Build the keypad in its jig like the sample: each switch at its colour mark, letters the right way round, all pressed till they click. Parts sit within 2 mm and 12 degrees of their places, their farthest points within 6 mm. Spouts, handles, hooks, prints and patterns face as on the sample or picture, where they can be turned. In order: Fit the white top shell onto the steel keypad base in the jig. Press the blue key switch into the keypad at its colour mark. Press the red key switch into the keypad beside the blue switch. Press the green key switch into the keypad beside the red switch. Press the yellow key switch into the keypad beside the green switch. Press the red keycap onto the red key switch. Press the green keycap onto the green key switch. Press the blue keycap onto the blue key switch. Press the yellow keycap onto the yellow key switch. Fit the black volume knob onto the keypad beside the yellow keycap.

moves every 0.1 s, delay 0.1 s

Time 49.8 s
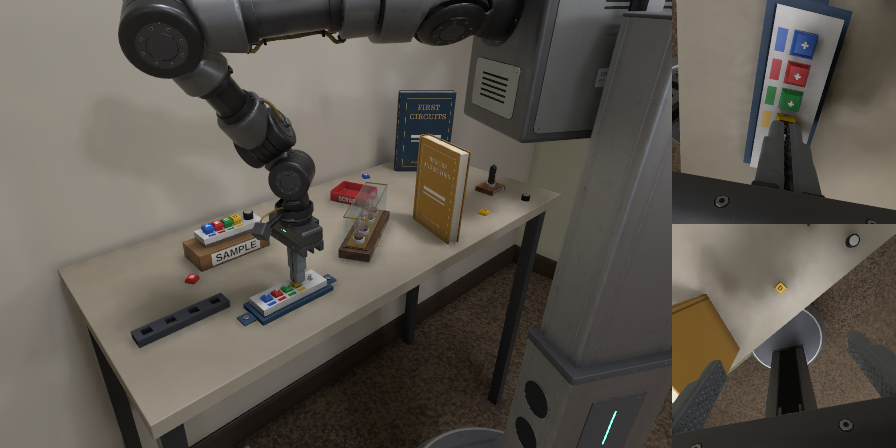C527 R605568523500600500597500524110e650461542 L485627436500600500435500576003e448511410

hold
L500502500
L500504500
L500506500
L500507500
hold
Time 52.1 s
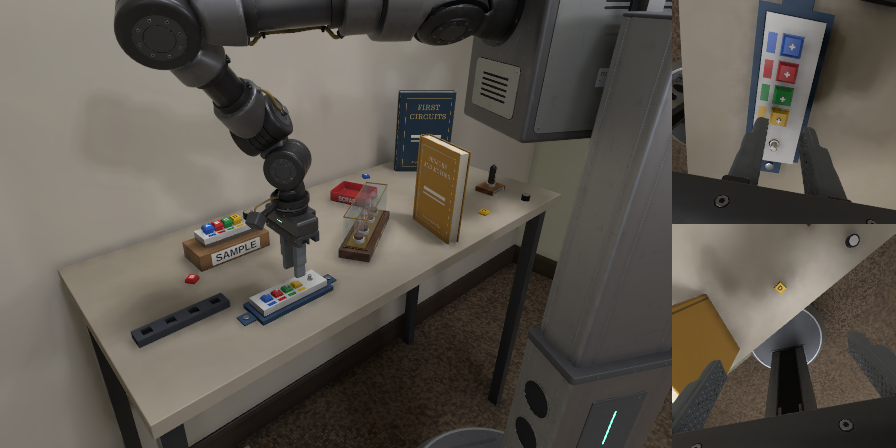C527 R605568523500600500597500524110e650461542 L482621437501600500439500579029e449507405

L439500513500529498500
L435501514500531498500
L434500515500531498500
L435499515501532498500
L438499514501531498500
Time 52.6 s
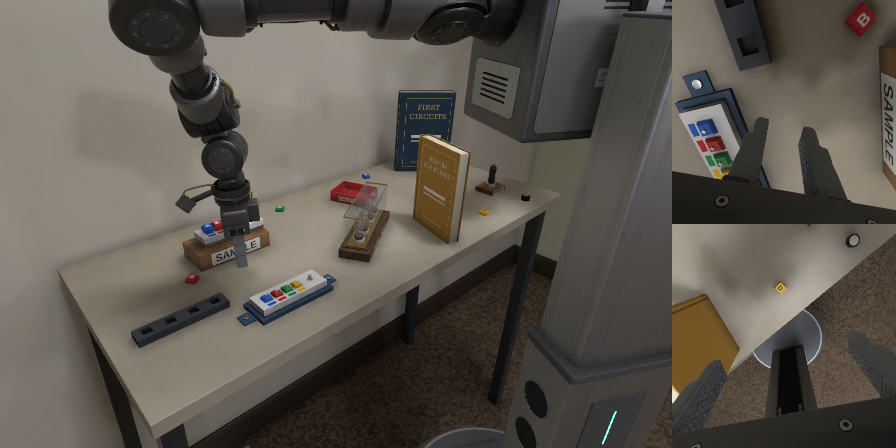C527 R605568523500600500597500524110e650461542 L454620443504600499481502598029e450503403

L443501512501528498500
L457510509501521499500
L473519505500514500500
L488522502
L496518501
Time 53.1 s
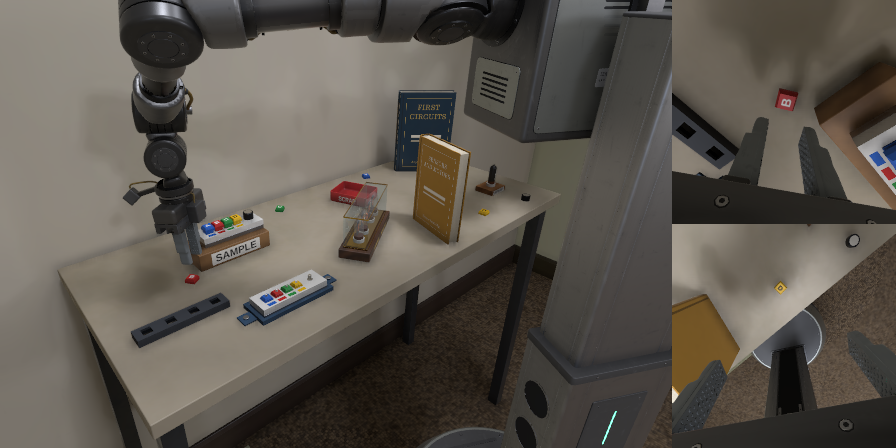C527 R605568523500600500597500524110e650461542 L430623447507600499522500598029e448509412

L500510499
hold
hold
hold
hold
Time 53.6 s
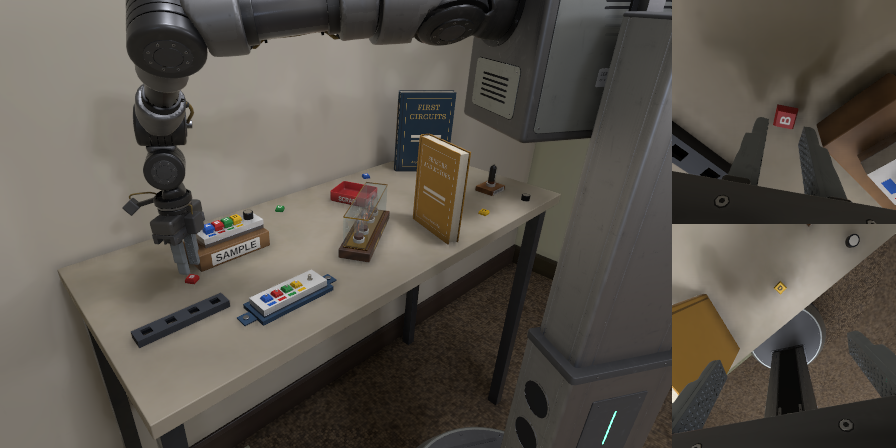C527 R605568523500600500597500524110e650461542 L429628447507600498523500597029e448512415

L500507501500499500500
L501514501500498500500
L501519501
L500516500
L500512500
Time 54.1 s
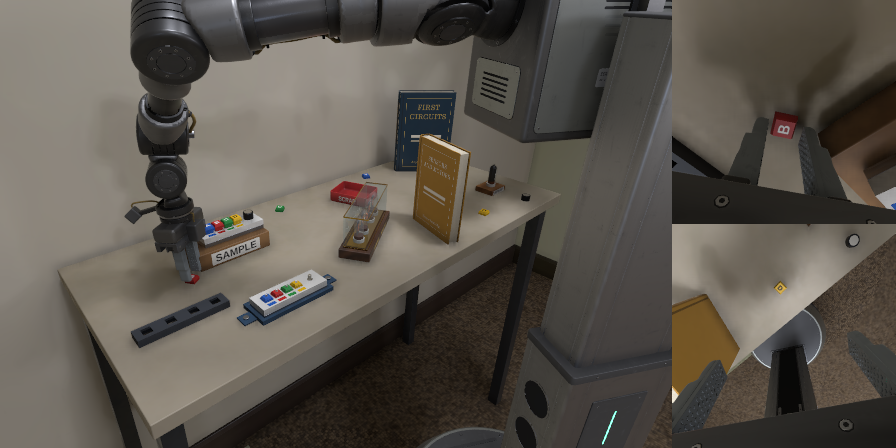C527 R605568523500600500597500524110e650461542 L429633448507600498522500598029e448515417

hold
hold
L501500500
L500500500500500500471
hold
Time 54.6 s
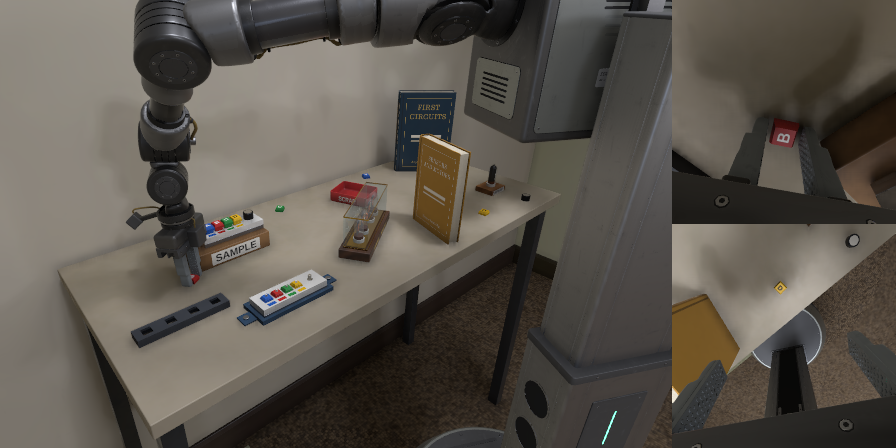C527 R605568523500600500597500524110e650461542 L429636448507600498522500598029e448517419

L500500500
hold
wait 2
L500494500
L501486500
L502471499501503500500
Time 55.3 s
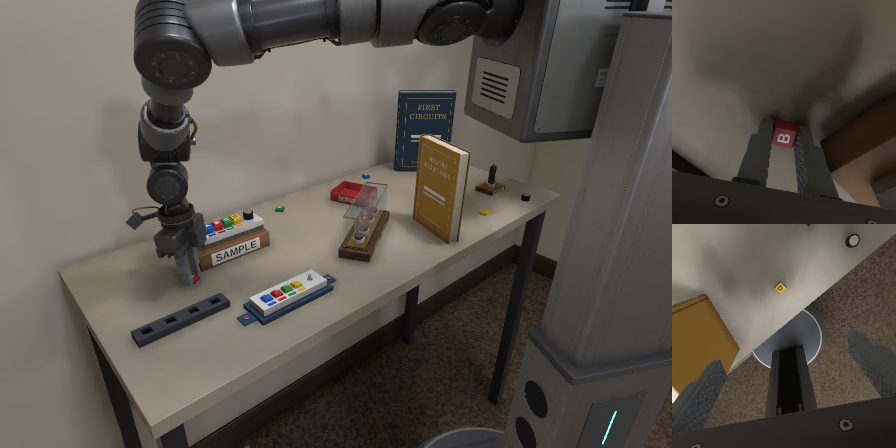C527 R605568523500600500597500524110e650461542 L429635448507600498522500598020e448516418

L506462497501508500500
L514465493501519500500
L523476490501529501500
L529489488501538501500
L532497487501542501500
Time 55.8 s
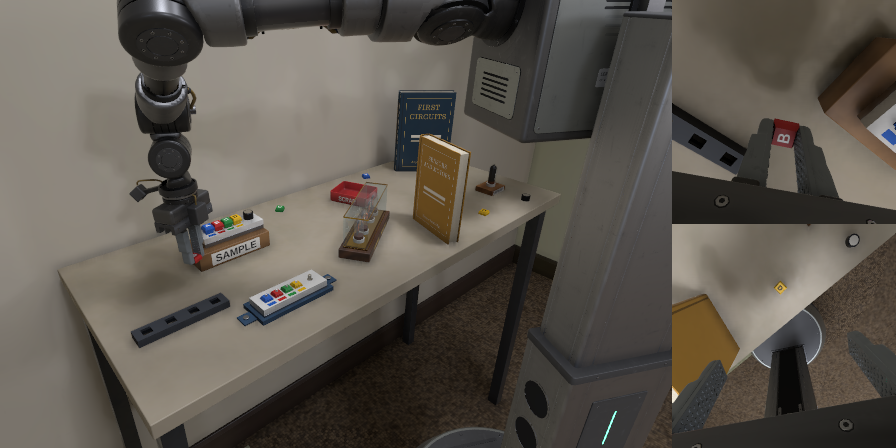C527 R605568523500600500597500524110e650461542 L433621446505600498543499590020e448507408

L533500486501544501500
L533500485501544501500
L533500485501545501500
L533500485500545500500
L533500485500545500500
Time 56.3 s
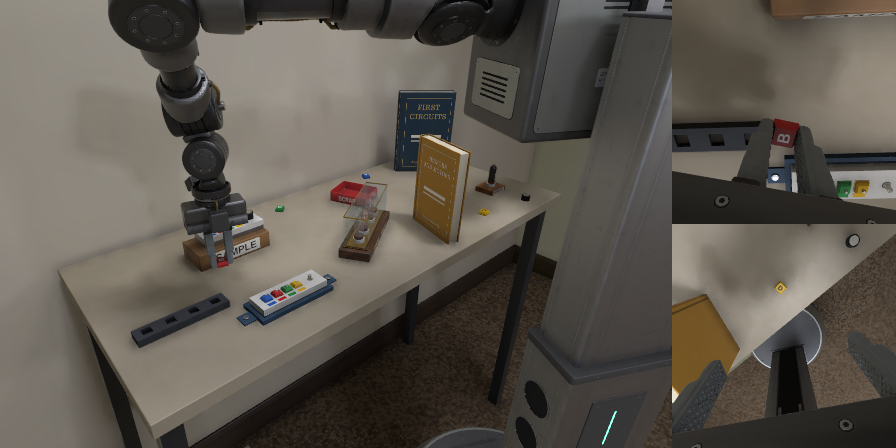C527 R605568523500600500597500524110e650461542 L449620439501600497593500537020e450502402

L533500486500544501500e501498493
L533500487499544501500e501501494
L533500486499544501500e501501498
L532500486498543500500e499501502
L530500486498540500500e499502501
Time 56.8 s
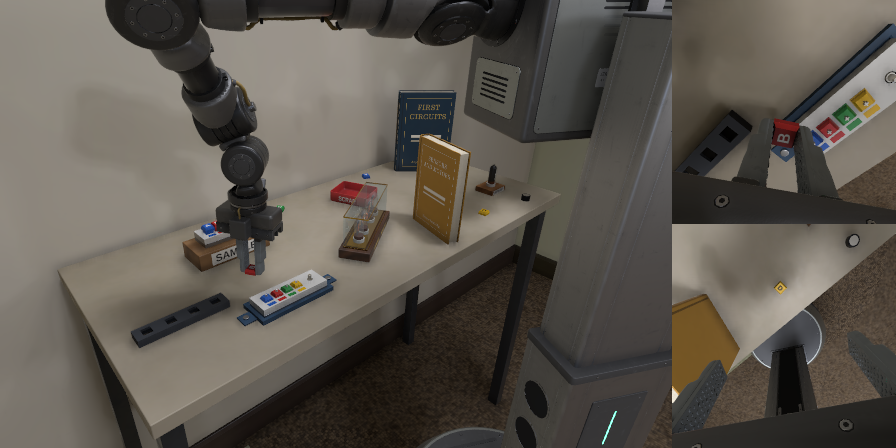C527 R605568523500600500597500524110e650461542 L465620433497600497593502463020e451501400

L523503491498531500500
L515507494499521500500
L507512497499510500500
L502513498
L501510500
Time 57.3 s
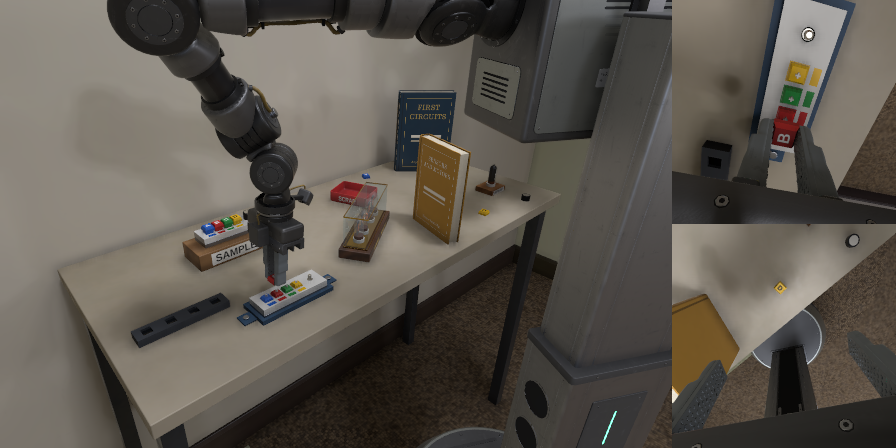C527 R605568523500600500597500524110e650461542 L475623428495600496567500425020e450504402

L500504500501500500500
hold
L500499499500500500500
hold
hold
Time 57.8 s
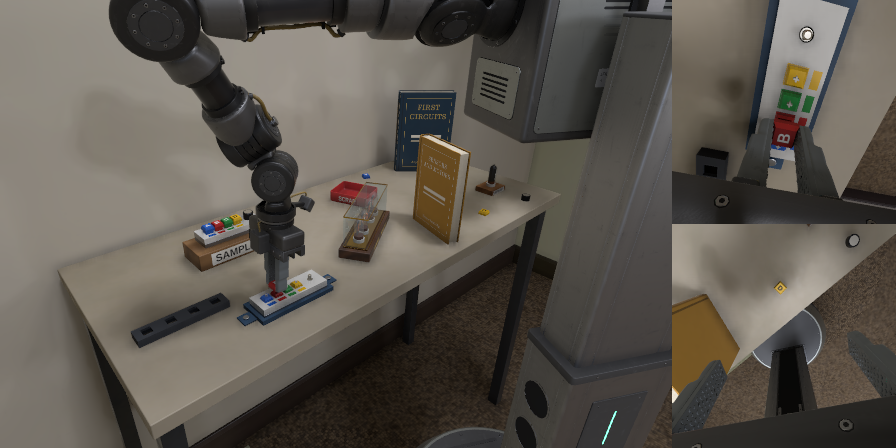C527 R605568523500600500597500524110e650461542 L476625428495600496566500425020e450505403

hold
L500503501
L500505500500500501500
L500506500
L500506500
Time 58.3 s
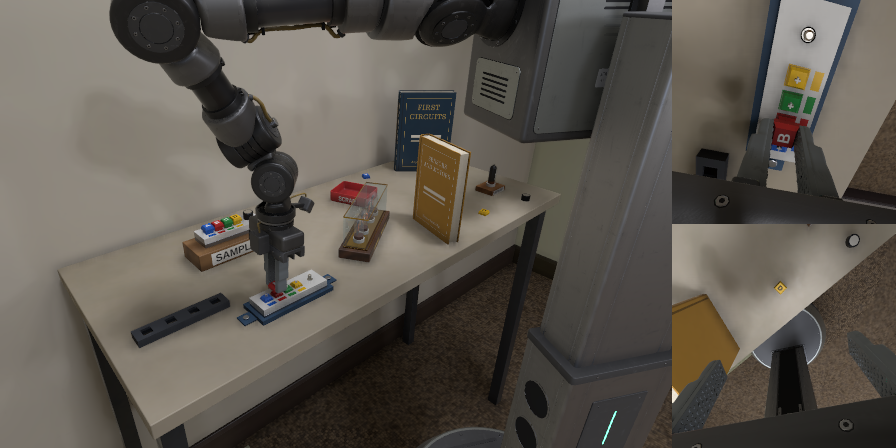C527 R605568523500600500597500524110e650461542 L475626428495600496566500425020e449506404

L500506500
L500506500
L500506500
L500507500
L500508500
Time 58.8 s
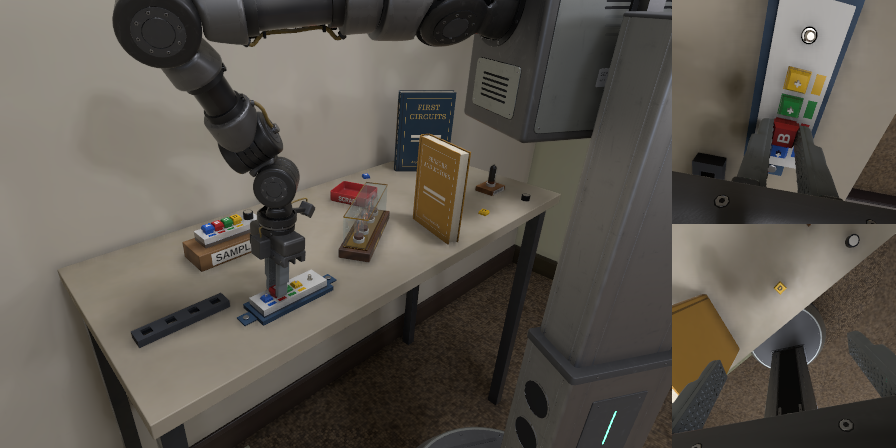C527 R605568523500600500597500524110e650461542 L476628428494600496566501425020e449508406

hold
hold
L500504500
L500501500499500499511
L500500500
L500500500500500500500
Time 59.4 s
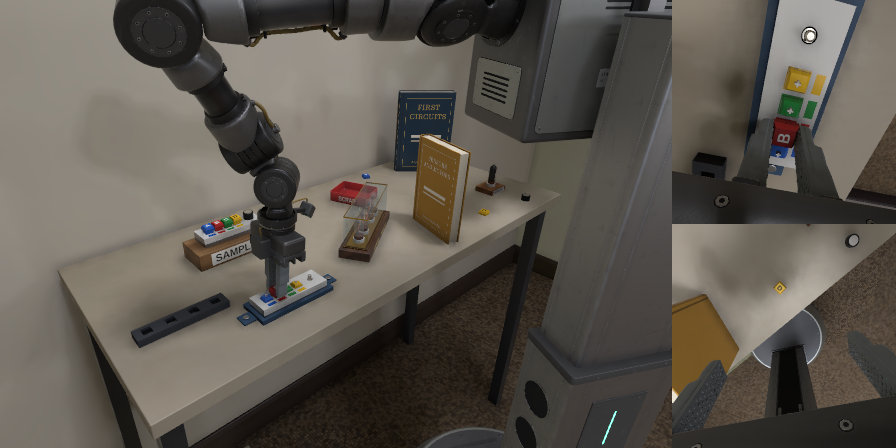C527 R605568523500600500597500524110e650461542 L476628428494600496566501425020e449508406

hold
hold
hold
hold
hold
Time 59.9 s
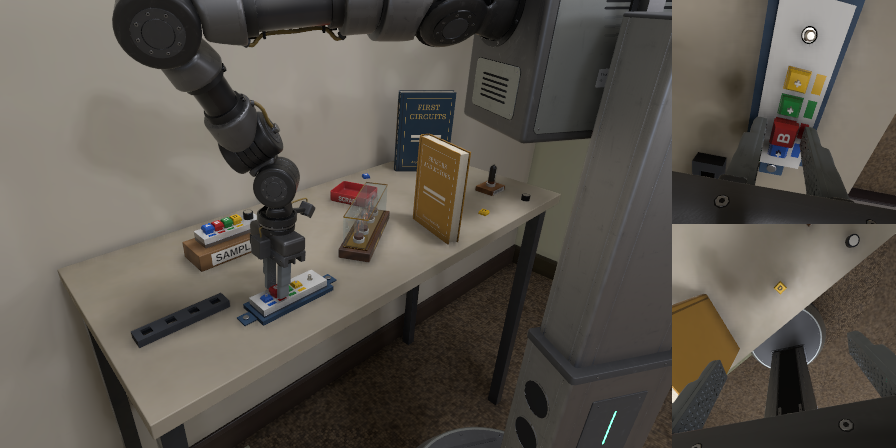C527 R605568523500600500597500524110e650461542 L476628428494600496566501425031e449508406

L500494500
L500486500500500500503
L500477502500497500500
L500474507500493500500
L499481516501483501500
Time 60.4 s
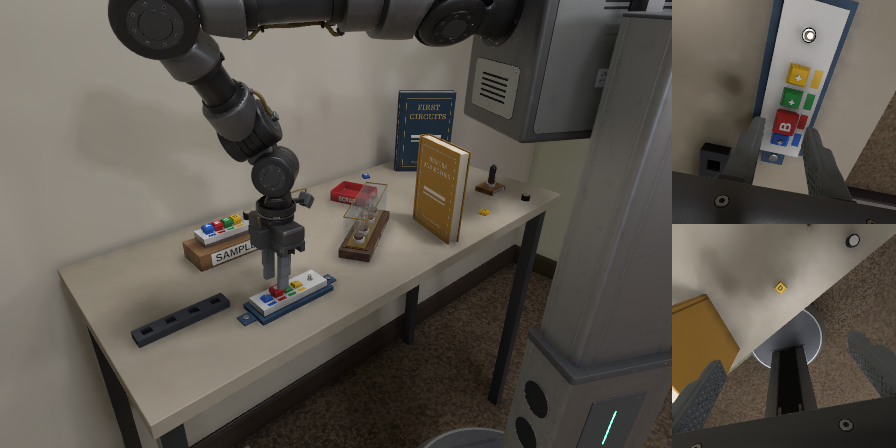C527 R605568523500600500597500524110e650461542 L475622429494600496568501427034e450505403

L498491527502472501500
L497499535503463501500
L496501540502459501500
L496500541502457501500
L496499541502456501500
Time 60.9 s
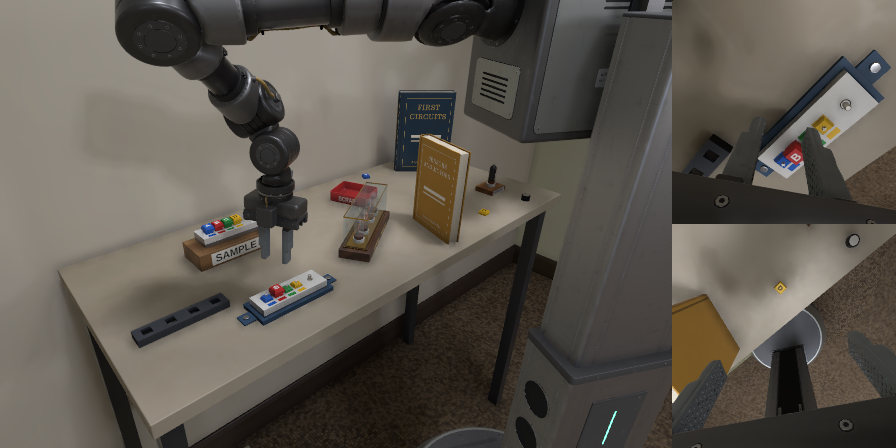C527 R605568523500600500597500524110e650461542 L474619443495600496596504472034e449507408

L497500540503456501500
L497500541503456501500
L496500541502456501500
L496500541502455501500e500511532
L496501540502456501500
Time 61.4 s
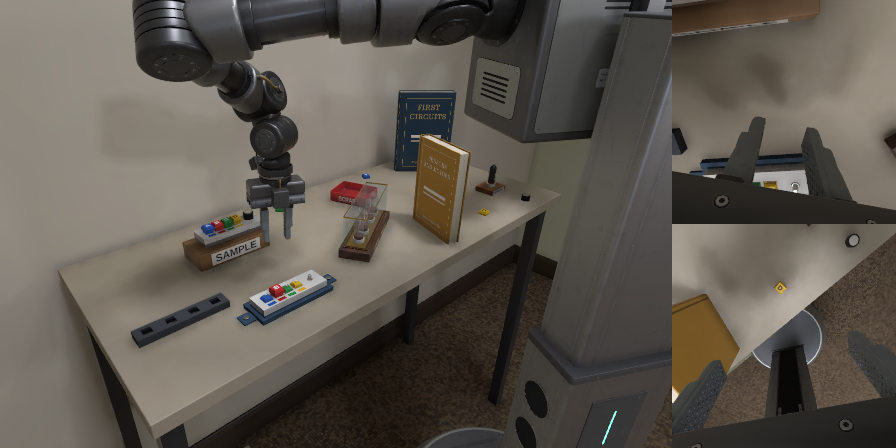C527 R605568523500600500597500524110e650461542 L472618464496600497589504545034e447515421

L496500541502456501500
L497500540502456501500
L497499541502456501500
L497500541502456500500
L496500541502456500500
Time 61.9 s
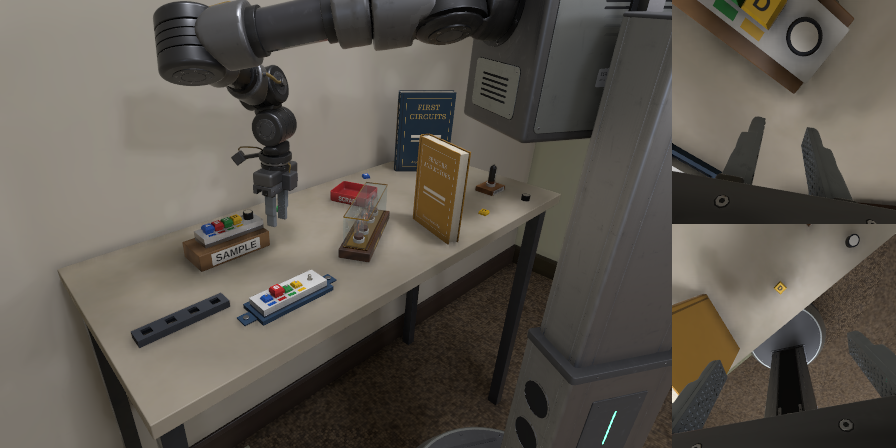C527 R605568523500600500597500524110e650461542 L470618483497600498535503594034e448520436

L496500541502456500500
L497500540501457501500
L497499541501456500500
L497500541501456500500e511506534
L496500540501456500500
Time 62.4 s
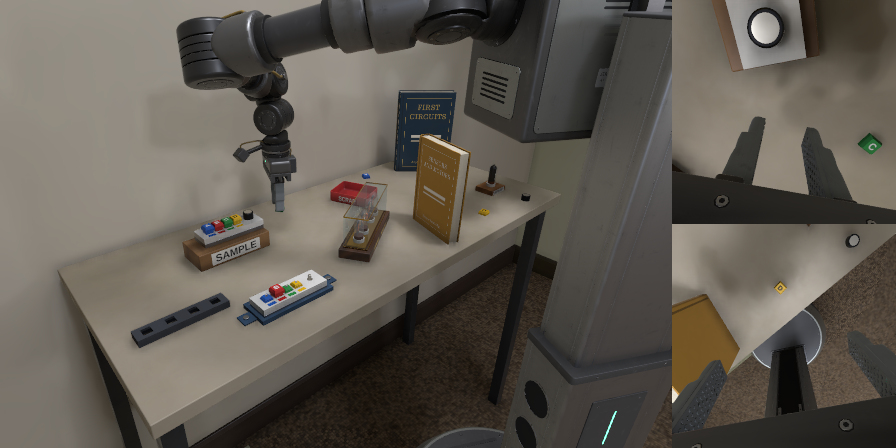C527 R605568523500600500597500524110e650461542 L467618504499600499462501592034e452525450

L497500541501457501500e513502534
L497499540501457500500e514501534
L496499541501457500500e516502534
L496500539501458500500e518505532
L497503536501461500500
